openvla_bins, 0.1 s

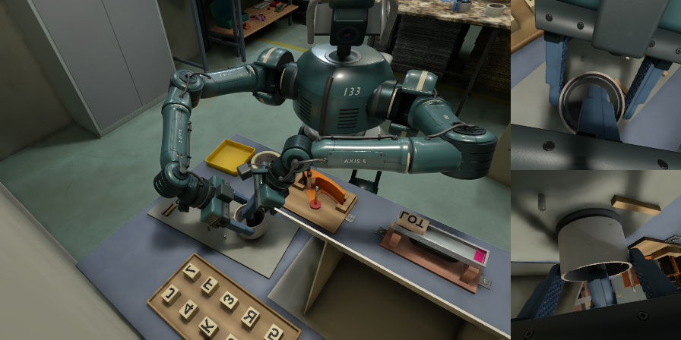R -18 113 751, 75 44 49, -5 -70 71, 76. L -19 101 740, -50 64 58, -6 -69 72, 0. Base. Camera 1513, -7 -71 -70

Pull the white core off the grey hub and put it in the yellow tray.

128 128 128 128 128 128 168 128 128 128 128 128 128 0 128 128 128
